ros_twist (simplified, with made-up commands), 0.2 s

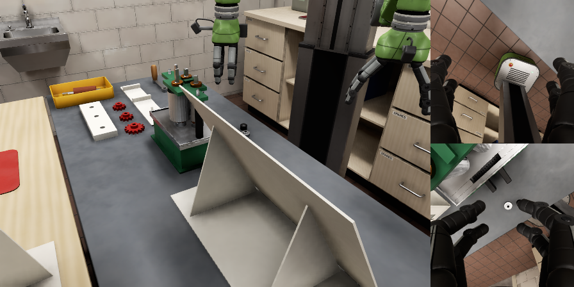R 519 -56 1045, 0 -1 -100, -84 -54 1, 41, tips 18 -29 147, 18 29 147, -18 28 147, -18 -28 146. L 455 337 1059, 0 0 -100, 32 -95 0, 126, tips 18 74 147, 18 -74 147, -18 -74 147, -18 74 147. Base. Camera 1182 472 1345, -65 -55 -52, -65 76 -1

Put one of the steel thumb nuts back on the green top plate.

right_twist: {linear: {x: -0.057, y: 0.026, z: -0.092}, angular: {x: -0.01, y: 0.00, z: 1.37}}
right_gripper: {position: 0.042}
right_thumb: {thumb_x: 0.000, thumb_y: 0.000, thumb_z: 0.000}
right_index: {index_x: 0.000, index_y: 0.000, index_z: 0.000}
right_middle: {middle_x: 0.000, middle_y: 0.000, middle_z: 0.000}
right_ring: {ring_x: 0.000, ring_y: 0.000, ring_z: 0.000}
left_twist: {linear: {x: 0.000, y: 0.000, z: 0.000}, angular: {x: 0.00, y: 0.00, z: 0.00}}
left_gripper: {position: 0.126}
left_thumb: {thumb_x: 0.000, thumb_y: 0.000, thumb_z: 0.000}
left_index: {index_x: 0.000, index_y: 0.000, index_z: 0.000}
left_middle: {middle_x: 0.000, middle_y: 0.000, middle_z: 0.000}
left_ring: {ring_x: 0.000, ring_y: 0.000, ring_z: 0.000}
cmd_vel: {linear: {x: 0.000, y: 0.000}, angular: {z: 0.00}}
